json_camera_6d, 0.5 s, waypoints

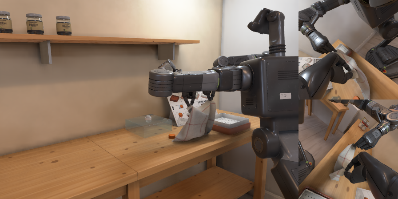R 346 -5 1315, 2 98 18, -80 13 -59, 0, tips 15 40 123, 17 54 124, 6 45 63, -10 43 56, -22 42 51. L 212 23 1218, 10 99 12, -93 13 -33, 0, tips 15 -38 124, 17 -53 125, 7 -44 67, -10 -41 60, -21 -40 54. Base. Camera 1156, -2 -98 -18
{"right": {"position": [0.346, -0.005, 1.315], "rotation": [0.604, 0.133, -0.786, -0.797, 0.129, -0.590], "gripper": 0.000, "thumb": [0.015, 0.040, 0.123], "index": [0.017, 0.054, 0.124], "middle": [0.006, 0.045, 0.063], "ring": [-0.010, 0.043, 0.056], "little": [-0.022, 0.042, 0.051]}, "left": {"position": [0.212, 0.023, 1.218], "rotation": [0.342, 0.081, -0.936, -0.935, 0.132, -0.330], "gripper": 0.000, "thumb": [0.015, -0.038, 0.124], "index": [0.017, -0.053, 0.125], "middle": [0.007, -0.044, 0.067], "ring": [-0.010, -0.041, 0.060], "little": [-0.021, -0.040, 0.054]}, "base": [0.000, 0.000, 0.000]}

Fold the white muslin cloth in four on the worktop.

{"right": {"position": [0.379, 0.044, 1.279], "rotation": [0.601, 0.028, -0.799, -0.798, 0.069, -0.598], "gripper": 0.000, "thumb": [0.016, 0.047, 0.121], "index": [0.018, 0.048, 0.122], "middle": [0.006, 0.044, 0.063], "ring": [-0.011, 0.044, 0.056], "little": [-0.021, 0.042, 0.051]}, "left": {"position": [0.246, 0.071, 1.183], "rotation": [0.455, -0.166, -0.875, -0.844, 0.235, -0.483], "gripper": 0.000, "thumb": [0.015, -0.041, 0.123], "index": [0.017, -0.049, 0.124], "middle": [0.007, -0.044, 0.068], "ring": [-0.010, -0.041, 0.060], "little": [-0.021, -0.040, 0.055]}, "base": [0.000, 0.000, 0.000]}
